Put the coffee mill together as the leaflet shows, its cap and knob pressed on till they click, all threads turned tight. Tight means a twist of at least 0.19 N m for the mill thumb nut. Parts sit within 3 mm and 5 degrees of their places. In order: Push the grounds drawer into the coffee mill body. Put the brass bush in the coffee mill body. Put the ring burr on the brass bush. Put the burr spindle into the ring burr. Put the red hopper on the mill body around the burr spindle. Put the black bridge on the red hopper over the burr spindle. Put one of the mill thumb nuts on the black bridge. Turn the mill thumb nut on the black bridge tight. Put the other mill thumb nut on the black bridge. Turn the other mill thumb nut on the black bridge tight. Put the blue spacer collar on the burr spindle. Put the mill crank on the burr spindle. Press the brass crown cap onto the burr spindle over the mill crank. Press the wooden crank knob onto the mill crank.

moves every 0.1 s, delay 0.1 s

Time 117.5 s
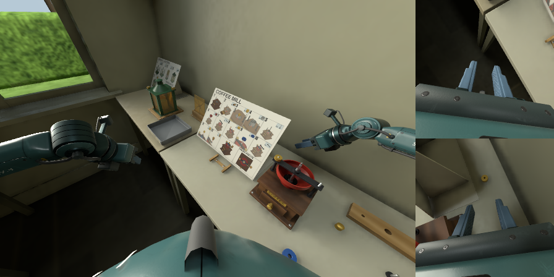C541 R601606361469579553587500550041e631545262 L435594327503588547600500495031e372549260 E498541

R482522536498497499500
R479524540499497499500
R479525540499497499500
R481528536499497498500
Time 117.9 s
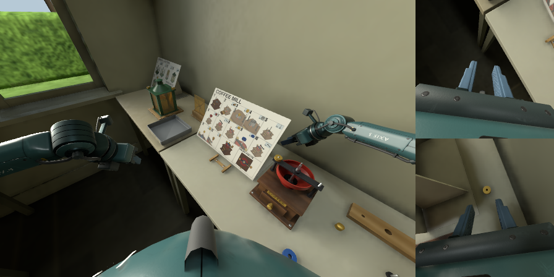C541 R594614375468580550585501553041e623549276 L435594327503588547600500495031e372548260 E498541

R484529530499497498500
R491527518
R497522507
R501512501
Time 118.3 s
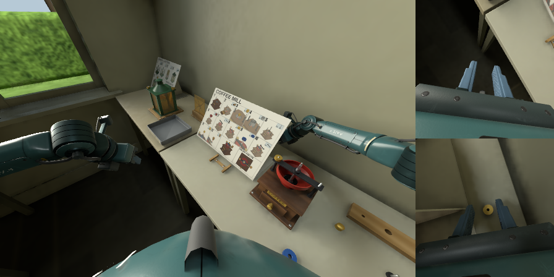C541 R587626387467582547582500557041e610557290 L435594327503588547600500495031e372548260 E498541

hold
hold
hold
hold
R500506499
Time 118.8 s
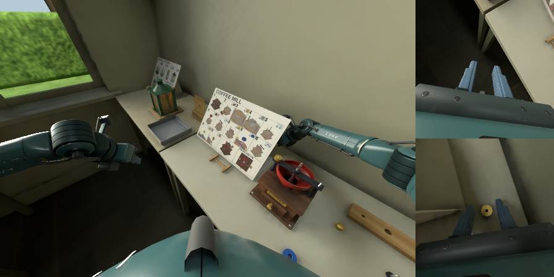C541 R587630387468582547583500556041e609559291 L435594327503588547600500494031e372548260 E498541

R500513499
R500516499
R501516499
R500513500
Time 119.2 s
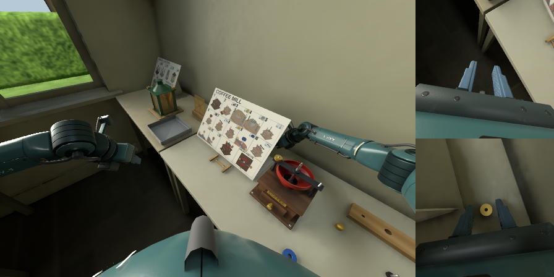C541 R587634387468582547583500556041e607562291 L435594327503588547600500495031e372548260 E498541

R500510500
R500505500
hold
hold
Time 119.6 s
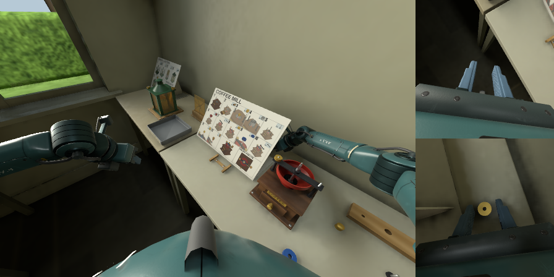C541 R587638387468582548583500556041e606564292 L435594327503588547600500495031e372548260 E498541

hold
R500501500500500500460
hold
hold
hold
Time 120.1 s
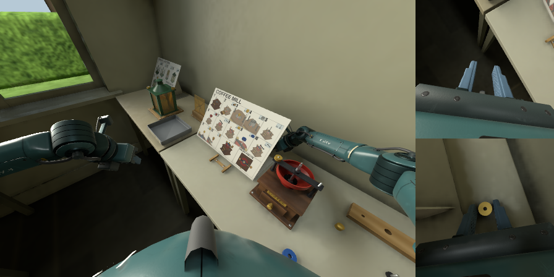C541 R587638387468582548583500556024e606564292 L435594327503588547600500495031e372548260 E498541

hold
hold
R500499500
R500491500
R500481500
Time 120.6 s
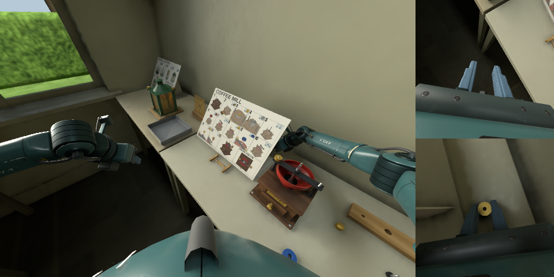C541 R587638387468582547583500556024e606564291 L435594327503588547600500495031e372548260 E498541

R503473496
R505470490500501500500
R510468480500503501500e528474478
R514468471499505501500
